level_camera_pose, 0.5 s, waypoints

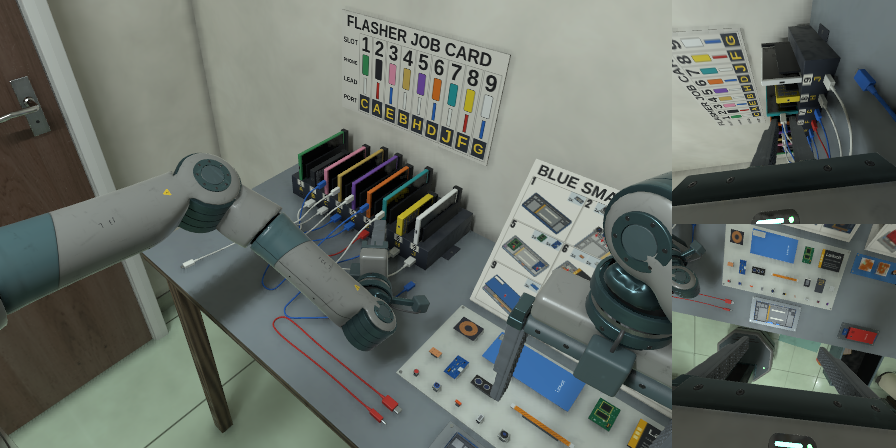R 223 469 248, 0 100 0, 77 0 -64, 128. L 82 660 769, 14 8 99, 5 100 -9, 21. Base. Camera 756, -1 64 77, 100 1 0
R556617312500600500577500436128 L521665442514508599505600491021 B500500500

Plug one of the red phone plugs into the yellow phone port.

L511667432552546572504583444021
